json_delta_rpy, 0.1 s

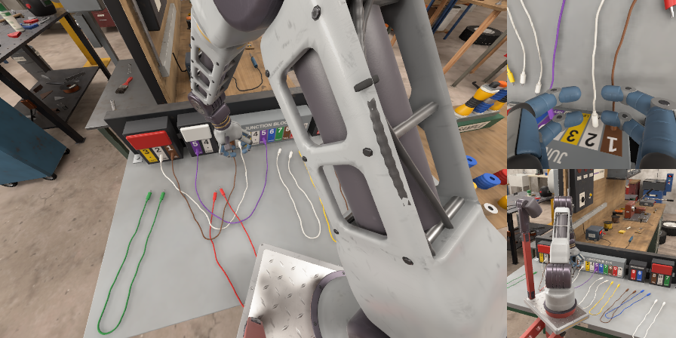R 651 386 86, 15 -25 -96, -41 86 -29, 23, tips 18 -20 131, 18 20 130, -18 20 131, -18 -19 131. Base. Head 16 55. Camera 242 210 594, 55 16 -82, 28 -96 0

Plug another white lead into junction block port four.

{"arm": {"position": {"x": 4.4, "y": -17.4, "z": 1.4}, "rotation": {"roll": 1.0, "pitch": 0.2, "yaw": -0.6}}}
